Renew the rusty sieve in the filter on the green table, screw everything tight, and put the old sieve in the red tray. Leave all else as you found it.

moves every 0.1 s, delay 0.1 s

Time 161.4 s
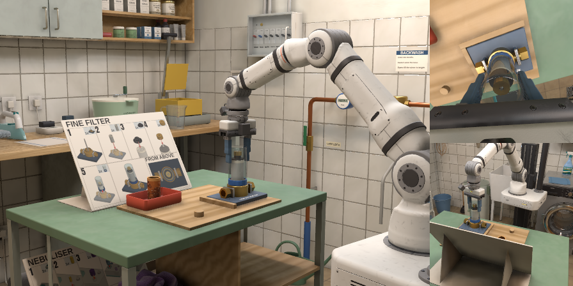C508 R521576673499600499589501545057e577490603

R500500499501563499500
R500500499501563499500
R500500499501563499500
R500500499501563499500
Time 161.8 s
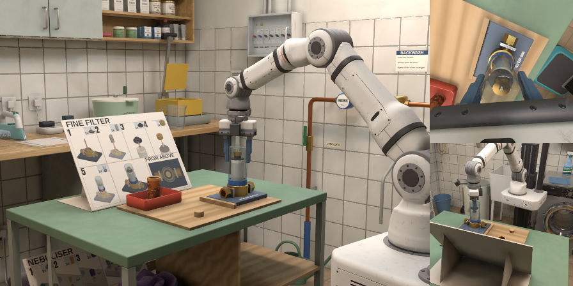C508 R521577673499600499592501461057e577489603

R500500499501563499500
R500500499501562499500
R500500499501562499500
R500500499500559499500
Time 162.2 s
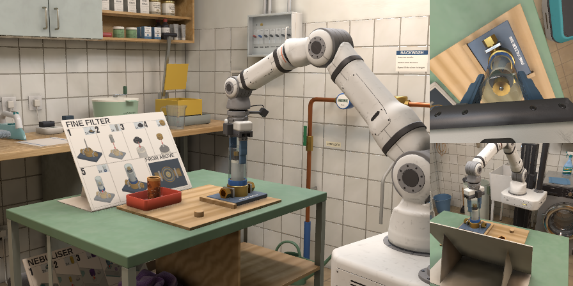C508 R521577673499600500530500405057e577489603

R500500500500540499500
hold
hold
R500500500501503500500
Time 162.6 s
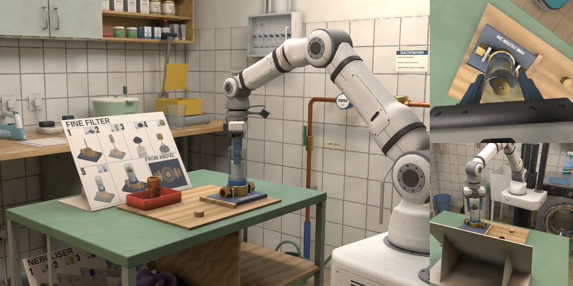C508 R521577672500600499487499401058e577490603

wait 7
R500501500500502500520
hold
hold
R500499500501502500500
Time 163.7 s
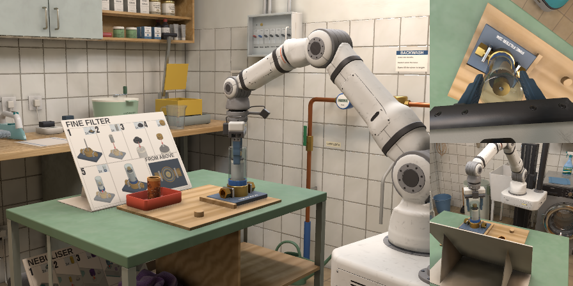C508 R521577672500600499486499401067e576490603

R500499500
hold
hold
hold
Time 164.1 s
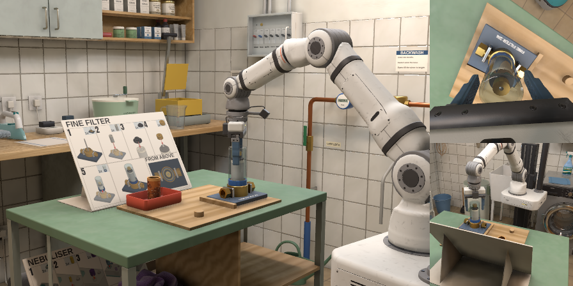C508 R521577672500600500484500401078e576489603

R500488500
R500476500500497500532
R500466500500480500500
R502464497501461501500
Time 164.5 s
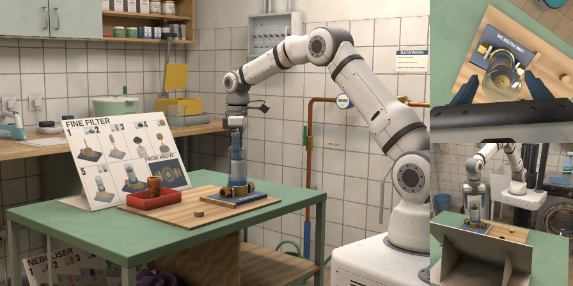C508 R521571672500600500488500401085e577488602

R508463491506451503500
R515463481512449505500
R522462473518449505500
R523464470520449504500
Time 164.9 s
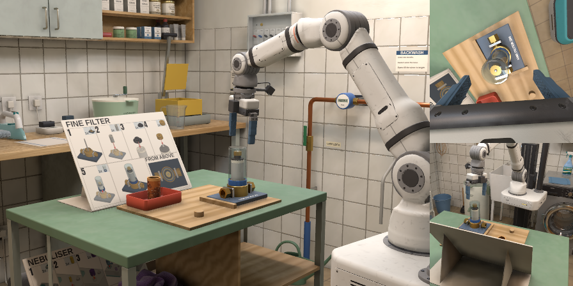C508 R525556668492599510551513415110e584479593

R519474475518449500500
R513486483515453496500
R506496492509470495500
R502499497503488497500
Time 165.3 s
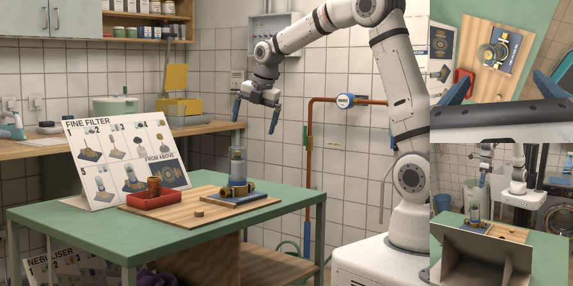C508 R532547659480595525592527470110e598466575

R500500499500498499500
hold
R500500500
hold
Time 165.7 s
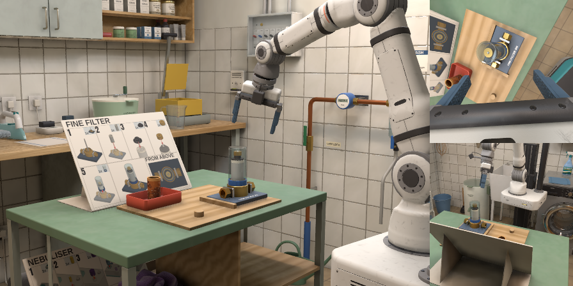C508 R532547659481595525593526475110e599466573

hold
hold
hold
hold
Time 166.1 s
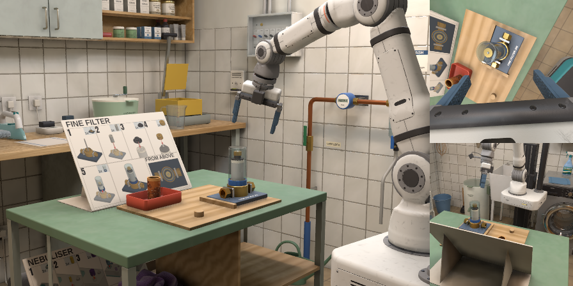C508 R532547659481595525593526474110e599466573

hold
hold
hold
hold
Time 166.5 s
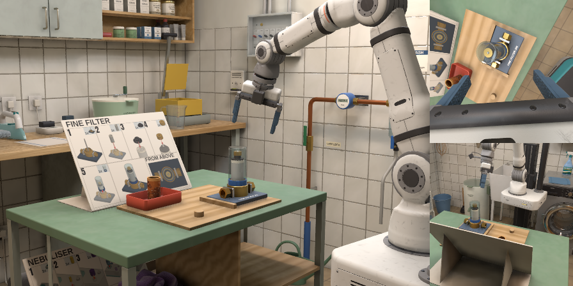C508 R532547659481595525593526474110e599466573

done
